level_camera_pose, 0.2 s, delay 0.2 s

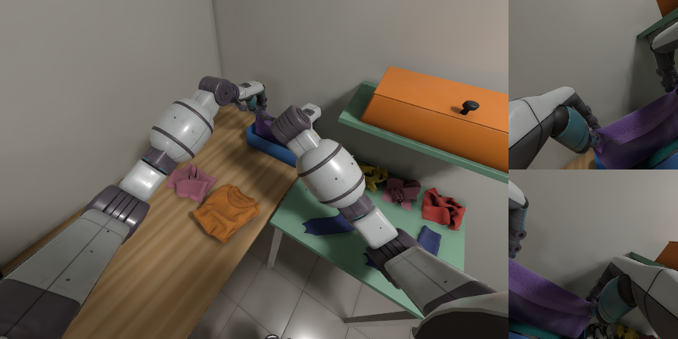R 197 499 596, 20 92 34, 61 -39 69, 0, tips 21 44 153, 30 63 155, 7 62 153. L 24 490 720, 29 92 28, -56 40 -73, 0, tips 22 -45 154, 31 -66 155, 5 -60 154. Base. Head -7 51. Camera 694, 0 78 63, 100 0 0
R549625399520592534561461569000t500500500i500500500m500500500 L506622430529592528444540427000t500500500i500500500m500500500 B500500500 E500500

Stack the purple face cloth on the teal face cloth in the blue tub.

R549629399519593533561463570000t506537484i499474488m500491495 L506627429528593526443537426000t503463483i498524489m503511494
